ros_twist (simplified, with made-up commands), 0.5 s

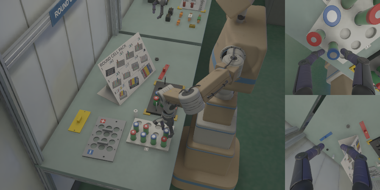R 533 -356 333, 24 -1 -97, -68 72 -17, 44, tips 0 -30 146, 0 30 147. L 284 403 64, 0 0 -100, 71 -70 0, 43, tips 0 30 146, 0 -29 147. Base. Camera 147 1421 1369, 18 -68 -71, -96 -26 0

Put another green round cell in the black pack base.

right_twist: {linear: {x: 0.000, y: 0.000, z: 0.000}, angular: {x: 0.00, y: 0.00, z: 0.00}}
right_gripper: {position: 0.044}
right_thumb: {thumb_x: 0.000, thumb_y: 0.000, thumb_z: 0.000}
right_index: {index_x: 0.000, index_y: 0.000, index_z: 0.000}
left_twist: {linear: {x: 0.001, y: -0.003, z: 0.001}, angular: {x: 0.00, y: 0.00, z: 0.00}}
left_gripper: {position: 0.033}
left_thumb: {thumb_x: 0.000, thumb_y: -0.011, thumb_z: 0.000}
left_index: {index_x: 0.000, index_y: 0.011, index_z: 0.000}
cmd_vel: {linear: {x: 0.000, y: 0.000}, angular: {z: 0.000}}
